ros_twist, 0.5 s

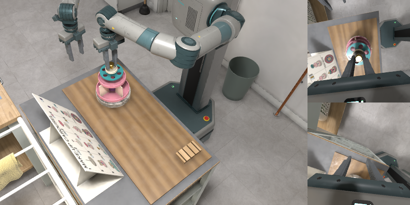R 687 -210 140, 0 0 -100, -96 -26 0, 60. L 625 31 232, 0 0 -100, -100 1 0, 28. Base. Camera 1101 863 1175, -42 -45 -79, -78 62 6

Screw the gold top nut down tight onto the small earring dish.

right_twist: {linear: {x: 0.000, y: 0.000, z: 0.000}, angular: {x: 0.00, y: 0.00, z: 0.00}}
right_gripper: {position: 0.060}
left_twist: {linear: {x: 0.000, y: 0.001, z: -0.001}, angular: {x: -0.01, y: -0.01, z: -2.05}}
left_gripper: {position: 0.019}
cmd_vel: {linear: {x: 0.000, y: 0.000}, angular: {z: 0.000}}
